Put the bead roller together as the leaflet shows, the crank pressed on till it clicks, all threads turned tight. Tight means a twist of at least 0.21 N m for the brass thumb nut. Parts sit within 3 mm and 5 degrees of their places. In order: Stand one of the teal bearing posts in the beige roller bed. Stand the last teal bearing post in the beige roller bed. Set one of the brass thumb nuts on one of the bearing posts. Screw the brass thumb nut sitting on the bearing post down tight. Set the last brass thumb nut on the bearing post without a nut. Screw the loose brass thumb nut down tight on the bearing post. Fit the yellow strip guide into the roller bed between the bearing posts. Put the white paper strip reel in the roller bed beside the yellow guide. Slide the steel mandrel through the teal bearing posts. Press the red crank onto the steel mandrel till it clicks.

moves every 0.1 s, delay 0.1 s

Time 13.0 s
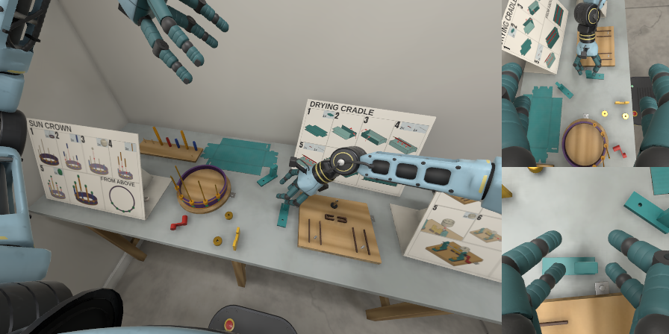C547 R530624336445582516529500596042t519471631i519529631m481529631r481471631e606549274 L482522337573568494482510402111t519566631i519434631m481434631r481566631e404538300

R500516499
R500516498
R500513499
R500510499
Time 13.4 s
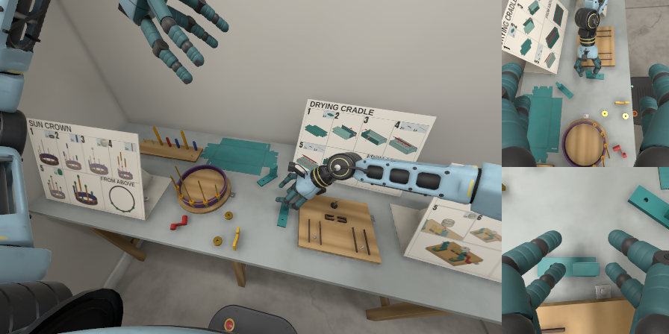C547 R530629336445582516528500596042t519471631i519529631m481529631r481471631e605552275 L482522337573568494482510402111t519566631i519434631m481434631r481566631e404538300

R500506499
hold
hold
hold
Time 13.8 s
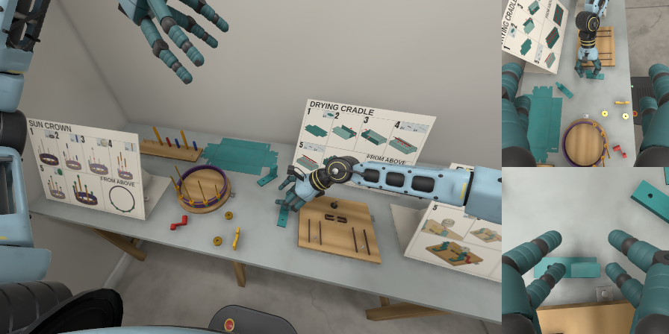C547 R530632336445582516528500596042t519471631i519529631m481529631r481471631e605553275 L482522337573568494482510402111t519566631i519434631m481434631r481566631e404538300

hold
Rm500491501r500509501
Rm500493502r500507502
Rm500493501r500507501
Rm500491500r500509500
